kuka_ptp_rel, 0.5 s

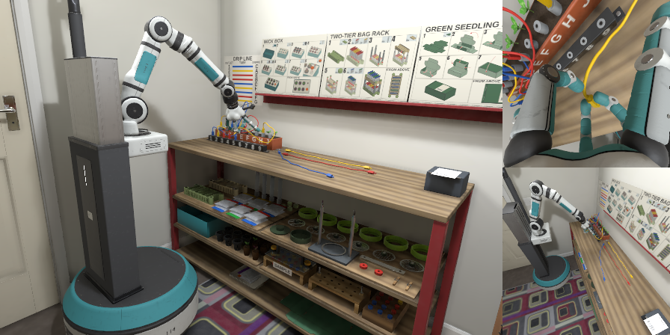R joints 18 15 116 35 27 139, 620 -99 901, 47 11 -88, -88 11 -46, 23, tips 0 -19 133, 112 -36 130, 12 15 133, -12 16 133, -113 -36 129. Torso joints 563. Base. Camera -622 -1312 1173, 71 65 -27, 68 -74 2

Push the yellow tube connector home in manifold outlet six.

PTP_REL {A1 0.33, A2 -7.53, A3 8.10, A4 46.45, A5 2.33, A6 -49.28}
GRIP(6.8)
SET_middle({middle_x -2.2, middle_y 0.6, middle_z -0.6})
SET_ring({ring_x 1.2, ring_y -0.7, ring_z -0.5})
